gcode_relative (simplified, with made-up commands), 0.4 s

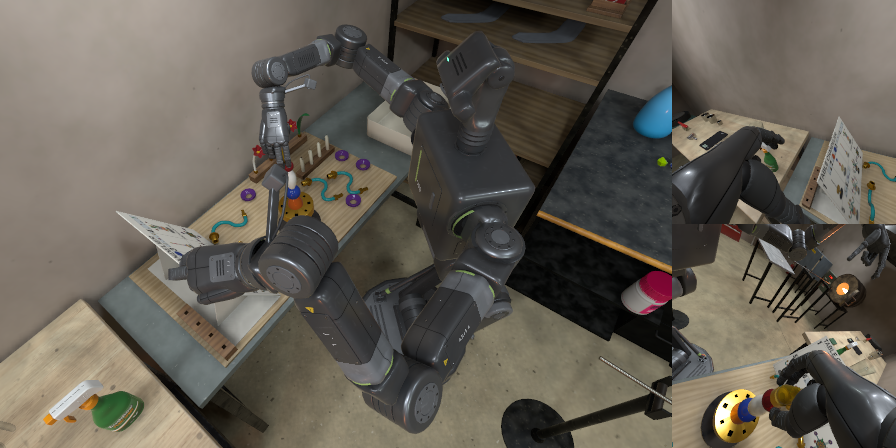R 408 -205 1180, 0 0 -100, 10 100 0, 31, tips 15 24 124, 23 70 125, 6 70 125, -10 40 66, -22 39 59. L 504 247 1385, 15 -44 -88, -99 -3 -16, 96, tips 15 12 123, 23 -106 124, 6 -106 125, -10 -40 66, -22 -39 60. Base. Camera 346 559 1876, -5 -59 -80, -99 14 -4

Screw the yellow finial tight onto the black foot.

T1 G91 G1 X-0.6 Y-0.1 Z0.2 A0.0 B0.0 C0.0 S22.6
T1 M100 (thumb) 0.1 4.4 0.0
T1 M100 (index) 0.0 -3.9 0.0
T1 M100 (middle) 0.0 -3.4 0.1
T2 G91 G1 X-0.7 Y-0.2 Z0.3
